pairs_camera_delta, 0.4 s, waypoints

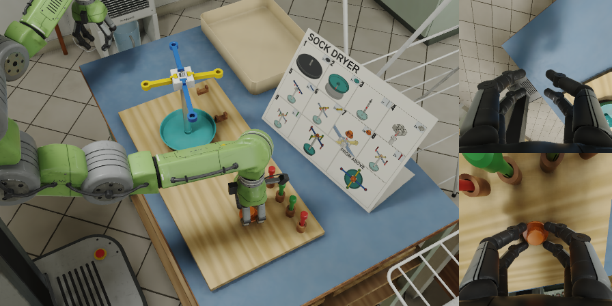R 49 146 1232, 0 60 80, 22 78 -59, 26, tips 18 -21 147, 18 21 147, -18 21 147, -18 -21 147. L -391 -329 1446, 0 61 80, 99 10 -7, 31, tips 19 24 147, 18 -24 147, -18 -24 147, -18 24 147. Base. Camera 1108, 0 -60 -80

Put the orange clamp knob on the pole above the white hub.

R: position x=+0 y=+0 z=+0 grip=-15 thumb thumb_x=+0 thumb_y=+8 thumb_z=+0 index index_x=+0 index_y=-9 index_z=+0 middle middle_x=+0 middle_y=-7 middle_z=+0 ring ring_x=+0 ring_y=+7 ring_z=+0 | L: position x=+0 y=+0 z=+0 grip=-1 thumb thumb_x=+0 thumb_y=-1 thumb_z=+0 index index_x=+0 index_y=+0 index_z=+0 middle middle_x=+0 middle_y=+0 middle_z=+1 ring ring_x=+0 ring_y=+0 ring_z=+1
